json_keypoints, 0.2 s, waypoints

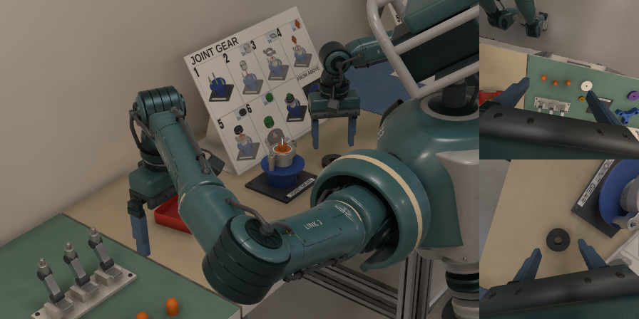R 440 -270 65, -1 0 -100, 70 72 0, 72. L 291 395 252, 0 0 -100, 0 100 0, 110. Base. Camera -476 1090 964, 58 -65 -50, -76 -65 -4
{"right": {"points": [440.7, -270.4, 185.3, 408.1, -303.0, 65.5, 471.9, -237.3, 65.2]}, "left": {"points": [291.0, 395.2, 371.7, 291.1, 460.1, 251.7, 291.2, 330.1, 251.8]}, "base": [0.0, 0.0, 0.000]}

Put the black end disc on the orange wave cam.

{"right": {"points": [439.5, -274.0, 163.8, 406.8, -306.7, 44.0, 470.8, -241.2, 43.7]}, "left": {"points": [291.2, 395.3, 371.5, 291.2, 460.3, 251.5, 291.2, 330.3, 251.5]}}
